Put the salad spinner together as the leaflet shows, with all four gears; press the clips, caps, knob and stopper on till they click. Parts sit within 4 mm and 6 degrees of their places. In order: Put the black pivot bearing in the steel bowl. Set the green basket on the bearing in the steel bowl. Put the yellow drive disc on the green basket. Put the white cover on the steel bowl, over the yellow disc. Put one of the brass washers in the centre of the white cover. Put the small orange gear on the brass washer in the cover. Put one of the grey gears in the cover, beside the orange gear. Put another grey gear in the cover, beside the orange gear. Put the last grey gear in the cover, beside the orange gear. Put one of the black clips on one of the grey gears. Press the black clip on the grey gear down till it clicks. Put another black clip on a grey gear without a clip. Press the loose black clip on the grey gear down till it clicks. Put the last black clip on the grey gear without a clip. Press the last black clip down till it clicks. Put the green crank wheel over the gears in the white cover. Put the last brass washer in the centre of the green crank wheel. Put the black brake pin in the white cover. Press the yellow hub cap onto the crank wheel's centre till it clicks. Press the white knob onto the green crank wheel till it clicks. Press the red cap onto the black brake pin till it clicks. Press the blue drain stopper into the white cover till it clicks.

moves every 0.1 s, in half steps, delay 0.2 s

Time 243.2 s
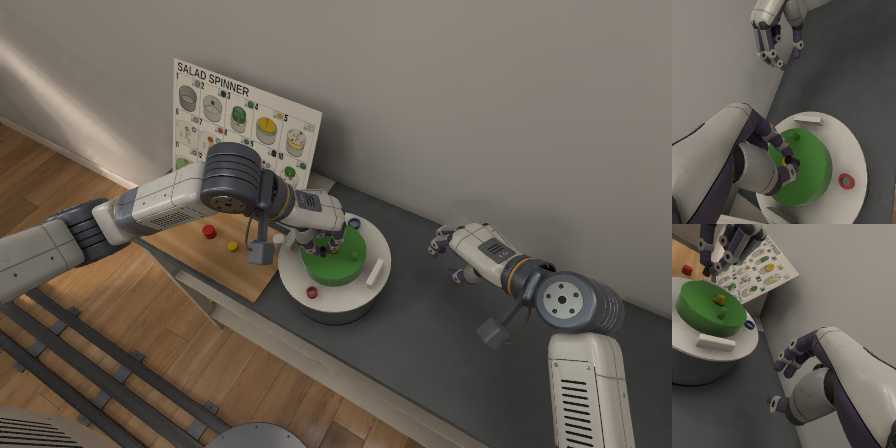C556 R547636320483594530454465582027t515526624i524568626m506568625r491540566l479539560e557617209 L492631322500600501402500479001t515466624i517444626m506455563r489457556l478458551e396622330

L487558478
L497544495
L500522500
L502506499
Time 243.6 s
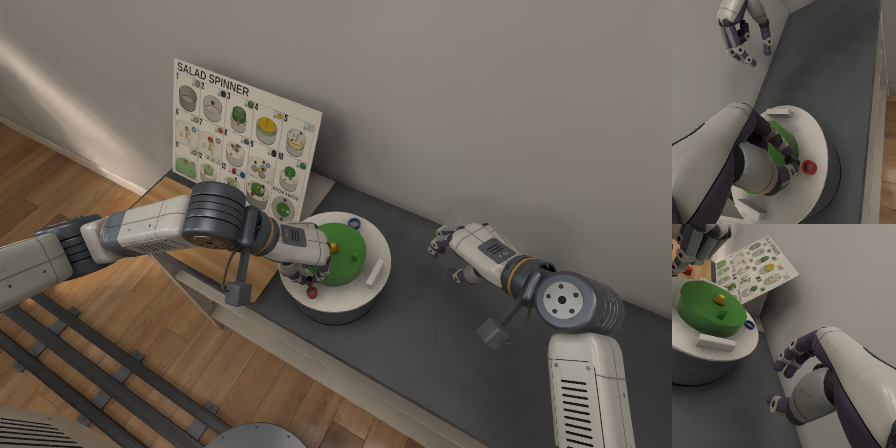C556 R547636320483594530454465582027t515526624i524568626m506568625r491540566l479539560e557617209 L488641316500600500402500483001t515466624i517444626m506455563r489457556l478458551e390627326

Lt502489497i501511496
hold
L500502500
L498514501496500498500
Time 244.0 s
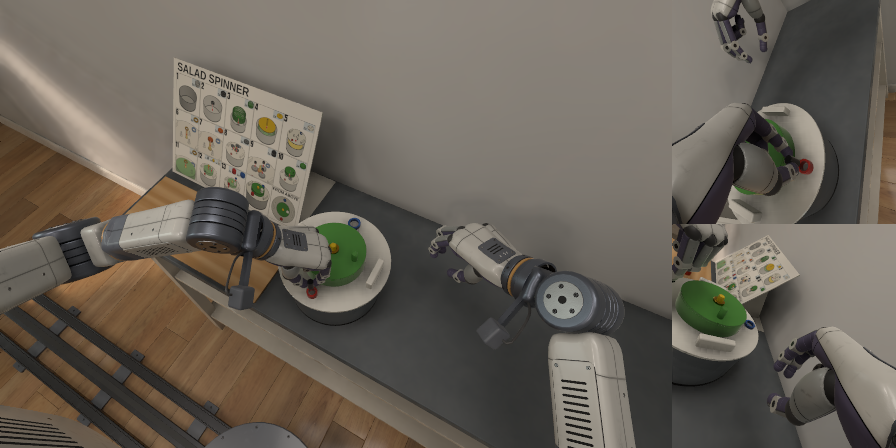C556 R547636320483594530454465582027t515526624i524568626m506568625r491540566l479539560e557617209 L488642316500600500402500483001t516466624i516444626m506455563r489457556l478458551e390627326

L498528501494500494500
L498528501
L500520500
L501514502
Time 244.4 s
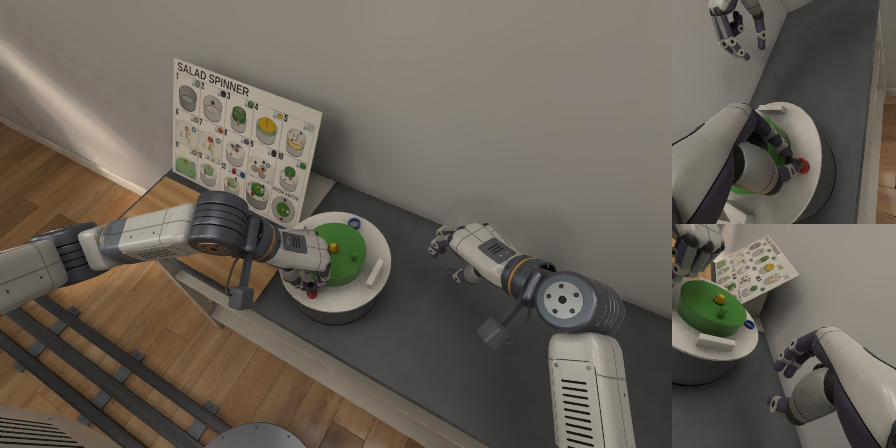C556 R547636320483594530454465582027t515526624i524568626m506568625r491540566l479539560e557617209 L488646316502600497402502483001t516466624i516444626m506455563r489457556l478458551e387629324

L501510502
L500506500
hold
hold
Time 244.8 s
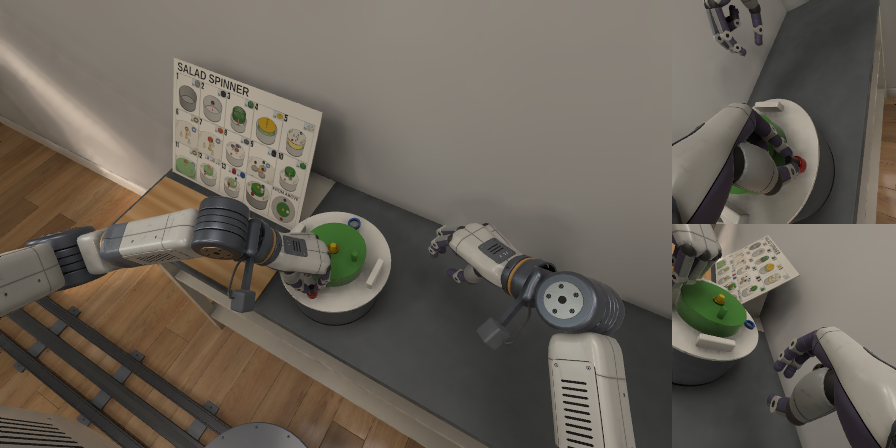C556 R547636320483594530454465582027t515526624i524568626m506568625r491540566l479539560e557617209 L488648316502600498402502483001t516466624i516444626m506455563r489457556l478458551e387630323

hold
L500506500
L500512500
L500512500
hold
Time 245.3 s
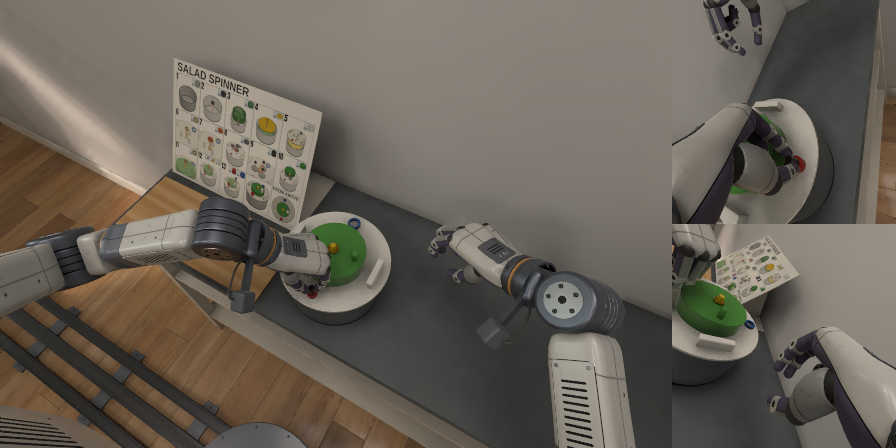C556 R547636320483594530454465582027t515526624i524568626m506568625r491540566l479539560e557617209 L488649316502600498402502483001t516466624i516444626m506455563r489457556l478458551e386630323

hold
Lt501492497i502508497
L500502500t500497499i500503499
Lt500501500i500499500
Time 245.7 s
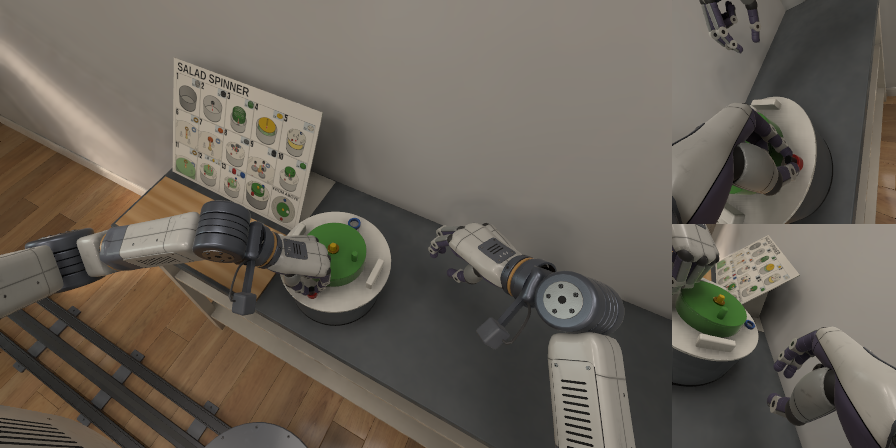C556 R547636320483594530454465582027t515526624i524568626m506568625r491540566l479539560e557617209 L488650316502600498402502483001t516466624i516444626m506455563r489457556l478458551e386630322

L500502500t500503500i499497500
Lt500505500i499495500
Lt500506500i499491500m500500502r500500503l501502503
Lm500501507r500501503l501503505
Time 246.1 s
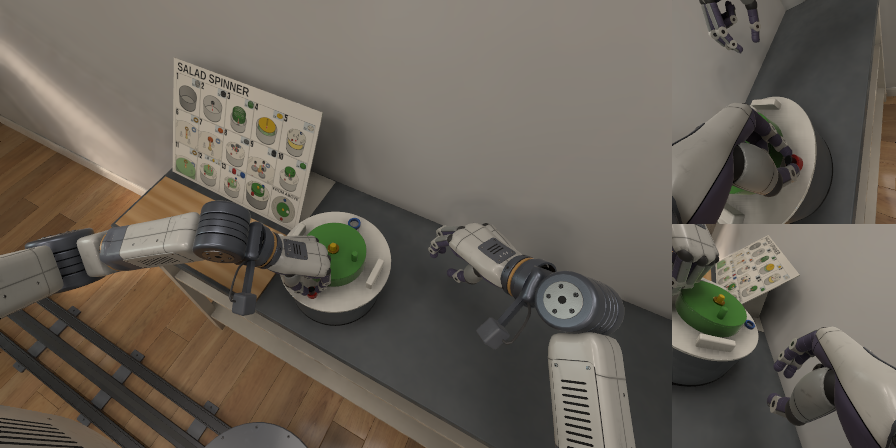C556 R547636320483594530454465582027t515526624i524568626m506568625r491540566l479539560e557617209 L488650316502600498402502483005t516468624i516442626m507455563r489457556l478458551e386630322

Lt499500500i500497500m500501505r500502507l500501503
L500494500t500506500i500492500m500502505r500501503l500501505
L500478500t500511500i500489500m500501504r500500502
L494462506t500510500r500500502l501501504
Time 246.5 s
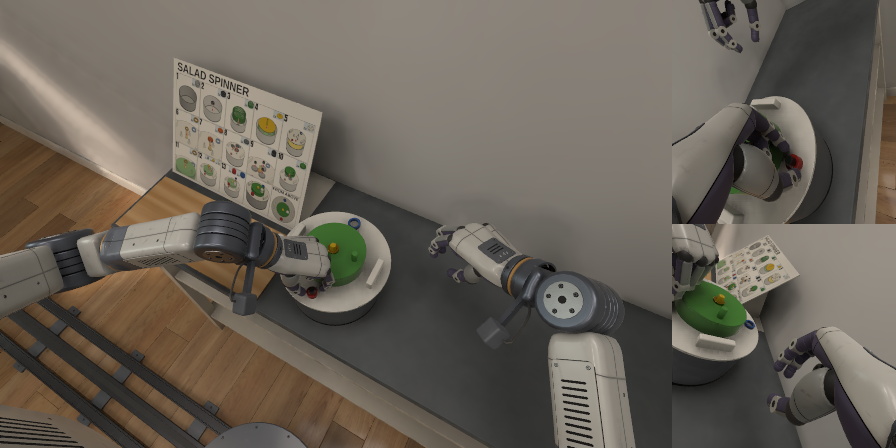C556 R547636320483594530454465582027t515526624i524568626m506568625r491540566l479539560e557617209 L488650316502600498402502483013t515473624i515434626m507456569r490459561l478460555e386630322

L478454518500496500500m500499503l501500502
L457456537500490500500r500500502
L436468553500484500500r500500502
L422488564501482502500
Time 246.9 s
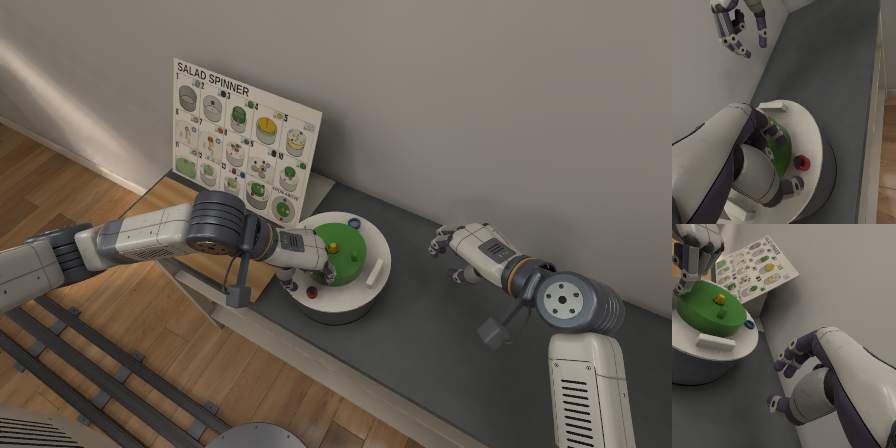C556 R547636320483594530454465582027t515526624i524568626m506568625r491540566l479539560e557617209 L486643318503600498402502481028t515483624i515423626m507457573r490459564l479461559e384627325

L416512567499480503500
L418530566501480502500m500500501r500500501
L423546563501482502500
L428554560501482502500e418480478
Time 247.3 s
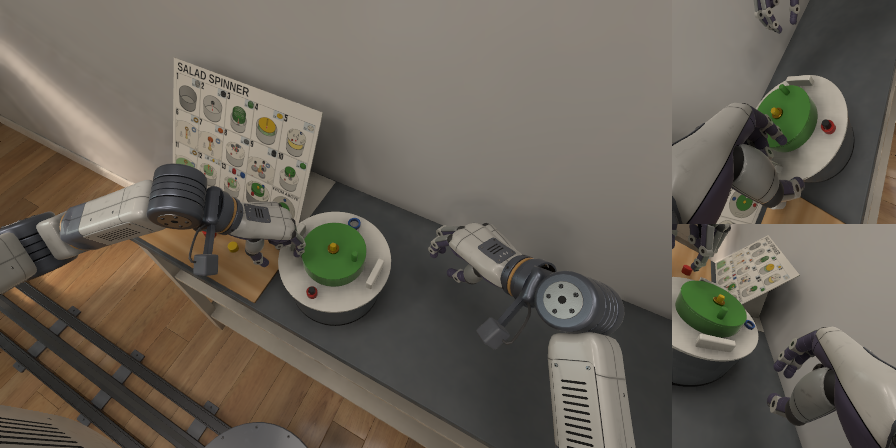C556 R547636320483594530454465582027t515526624i524568626m506568625r491540566l479539560e557617209 L470642331502600498405502468029t515484624i515423626m507457574r490459565l479461559e366624325

L428558560501480502500
L428558560501480502500
L427558558501482502500
L427558558501482502500
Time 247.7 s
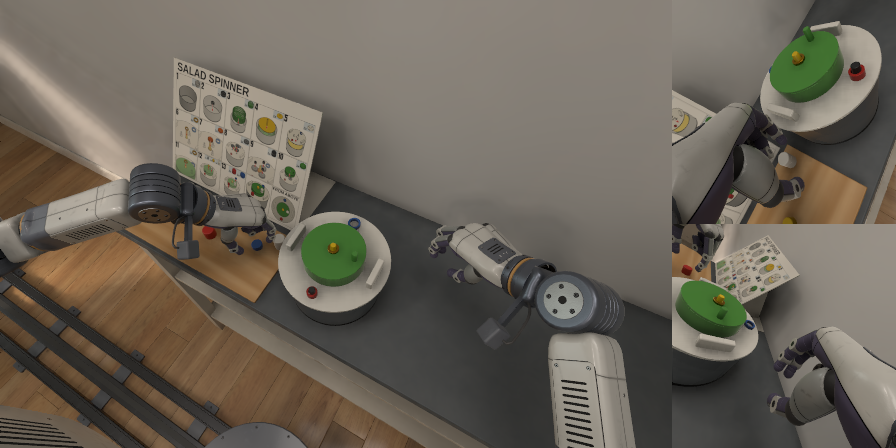C556 R547636320483594530454465582027t515526624i524568626m506568625r491540566l479539560e557617209 L455653343501600499410501456029t515484624i515423626m507457574r490459566l479461559e351620320

L431560556501482502500
L442560548501484502500
L465556527501490502500
L485544511
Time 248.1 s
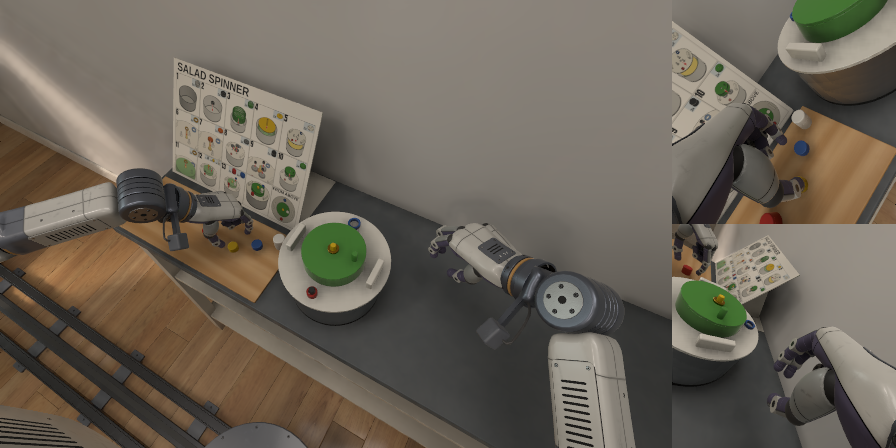C556 R547636320483594530454465582027t515526624i524568626m506568625r491540566l479539560e557617209 L441665355500600499416500445029t515484624i515423626m507457574r490459566l479461559e341616315

L498524504
L500508500
hold
hold
